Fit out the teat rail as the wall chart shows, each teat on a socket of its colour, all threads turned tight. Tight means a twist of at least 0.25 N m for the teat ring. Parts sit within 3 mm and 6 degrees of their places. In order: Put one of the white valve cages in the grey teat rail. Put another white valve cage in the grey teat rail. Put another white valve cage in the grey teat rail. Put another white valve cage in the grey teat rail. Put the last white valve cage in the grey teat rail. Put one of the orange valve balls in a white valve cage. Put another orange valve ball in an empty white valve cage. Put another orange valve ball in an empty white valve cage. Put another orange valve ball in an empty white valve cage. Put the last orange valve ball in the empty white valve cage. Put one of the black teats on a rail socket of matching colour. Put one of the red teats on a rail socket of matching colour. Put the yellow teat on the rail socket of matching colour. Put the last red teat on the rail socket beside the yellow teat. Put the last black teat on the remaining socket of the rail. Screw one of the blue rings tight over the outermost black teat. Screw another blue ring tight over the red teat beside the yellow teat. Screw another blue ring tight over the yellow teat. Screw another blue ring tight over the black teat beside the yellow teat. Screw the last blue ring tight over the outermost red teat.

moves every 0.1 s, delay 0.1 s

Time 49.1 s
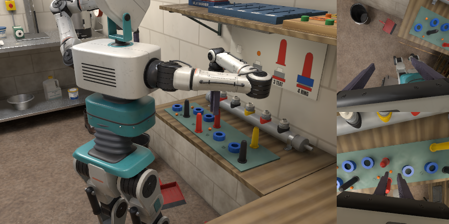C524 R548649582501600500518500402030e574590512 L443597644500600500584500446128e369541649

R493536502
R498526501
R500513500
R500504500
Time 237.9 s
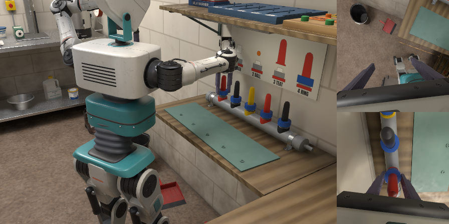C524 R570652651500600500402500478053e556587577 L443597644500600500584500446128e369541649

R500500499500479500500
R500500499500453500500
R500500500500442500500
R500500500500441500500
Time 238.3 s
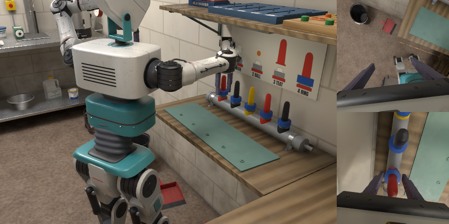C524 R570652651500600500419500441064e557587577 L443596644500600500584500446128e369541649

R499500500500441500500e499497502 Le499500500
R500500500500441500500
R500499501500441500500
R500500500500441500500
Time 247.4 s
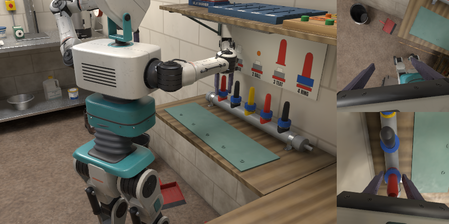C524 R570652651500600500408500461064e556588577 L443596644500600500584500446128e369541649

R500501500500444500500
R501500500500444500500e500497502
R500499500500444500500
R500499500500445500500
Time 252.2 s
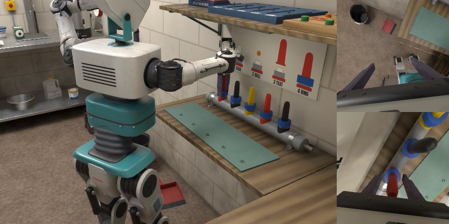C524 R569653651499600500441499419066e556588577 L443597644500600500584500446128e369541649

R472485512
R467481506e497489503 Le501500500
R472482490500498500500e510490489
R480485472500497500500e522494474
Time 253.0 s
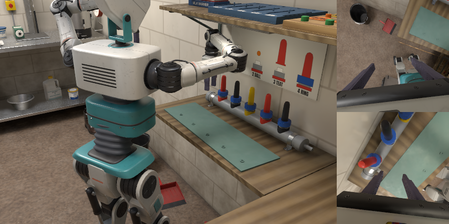C524 R550639636500600501445501416066e564583565 L443596644500600500584500446128e369542648

R485486449499497501500
R486488452499497501500e512495464
R490495464499497501500
R493502477499498501500
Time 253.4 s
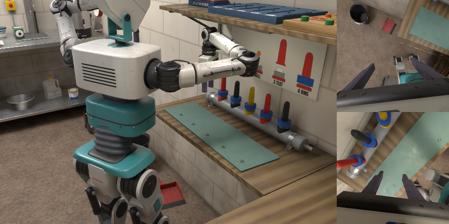C524 R544633615500600501450501414066e572582548 L443596644500600500584500446128e369541649

R496505489
R499502497
hold
hold
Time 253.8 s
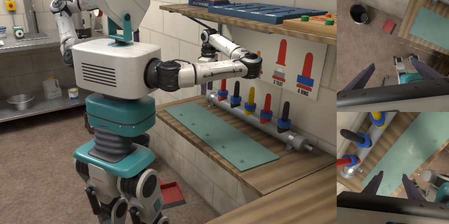C524 R542635611500600500451500413066e573582544 L443597644500600500584500446128e369541649

hold
hold
hold
hold
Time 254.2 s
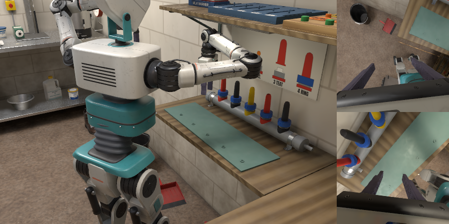C524 R543635611499600500451500413066e573582544 L443597644500600500584500446128e369541649

hold
hold
hold
hold
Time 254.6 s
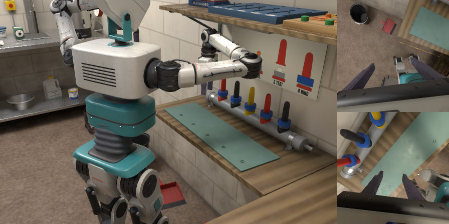C524 R543635611499600500451500413066e573582544 L443597644500600500584500446128e369541649

done
